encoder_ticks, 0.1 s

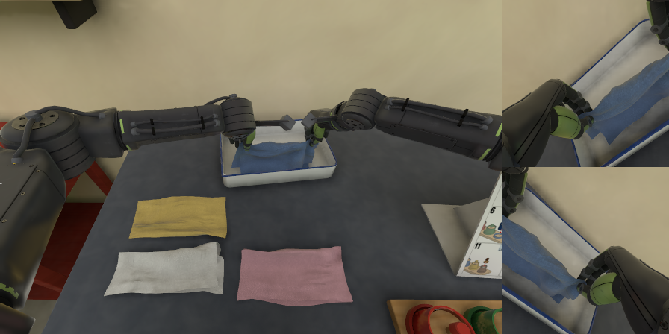R joints 87 45 -98 95 57 -50 50, 586 -178 105, 5 2 -100, 97 24 5, 0, tips 16 42 123, 21 55 125, 4 52 125, -13 48 121, -28 50 110. L joints 83 18 -94 91 44 -75 80, 567 10 104, 5 1 -100, -100 1 -5, 0, tips 16 -42 123, 21 -56 125, 4 -56 124, -13 -52 122, -27 -53 109. Torso joints 406. Base. Head 0 50. Camera 101 -1 571, 64 0 -77, 0 -100 0
3033,2563,936,3132,2694,1482,2617,0,16,42,123,21,55,125,4,52,125,-13,48,121,-28,50,110,2992,2254,984,3078,2544,1200,2953,0,16,-42,123,21,-56,125,4,-56,124,-13,-52,122,-27,-53,109,406,0,0,2048,2048,2617

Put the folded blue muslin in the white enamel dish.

3023,2531,935,3071,2721,1494,2580,0,18,58,117,20,44,121,4,47,123,-13,49,121,-27,51,110,2981,2243,989,3022,2556,1232,2920,0,17,-56,117,20,-46,121,4,-52,123,-13,-52,122,-27,-53,109,406,0,0,2048,2048,2617
